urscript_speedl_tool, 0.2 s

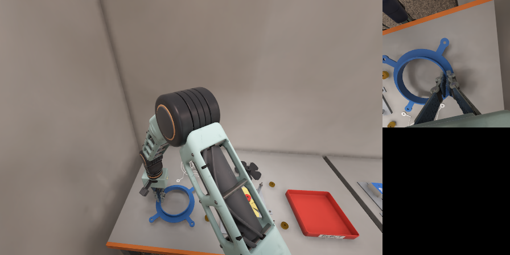R -145 703 407, 1 100 -1, -100 1 9, 4. Base. Camera 1575, 0 59 81, 100 0 0

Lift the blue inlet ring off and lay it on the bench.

speedl(in_tool([0.000, 0.017, 0.143, 0.00, -0.02, 0.00]), a=5)
rq_move(255)
set_base([0.000, 0.000, 0.00])
